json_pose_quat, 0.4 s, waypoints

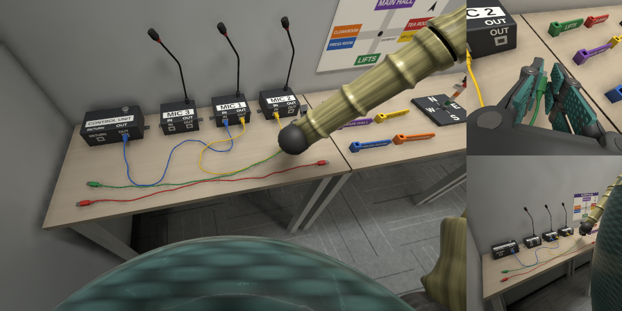R 684 -280 76, 72 -46 -51, -54 -84 0, 14. Base. Camera 125 -2 634, 61 -1 -79, -1 -100 0
{"arm": {"position": [0.684, -0.280, 0.076], "rotation": [0.139, 0.834, -0.246, 0.474], "gripper": 0.014}, "base": [0.000, 0.000, 0.000]}

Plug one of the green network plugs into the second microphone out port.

{"arm": {"position": [0.708, -0.273, 0.076], "rotation": [0.017, 0.868, -0.034, 0.494], "gripper": 0.000}, "base": [0.000, 0.000, 0.001]}
